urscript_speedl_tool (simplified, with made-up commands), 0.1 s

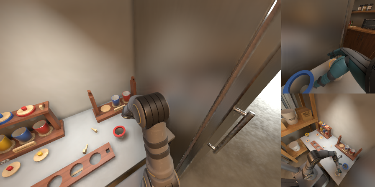R 82 588 481, 28 75 60, 90 0 -43, 81, tips 13 -10 103, 20 88 105, 5 88 106. Base. Camera 710, 0 62 78, 100 0 0

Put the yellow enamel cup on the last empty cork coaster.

speedl(in_tool([-0.069, 0.112, -0.004, -0.21, -0.01, 0.20]), a=5)
rq_move(0)
set_thumb([0.000, 0.000, 0.000])
set_index([0.000, 0.000, 0.000])
set_middle([0.000, 0.000, 0.000])
set_base([0.000, 0.000, 0.00])
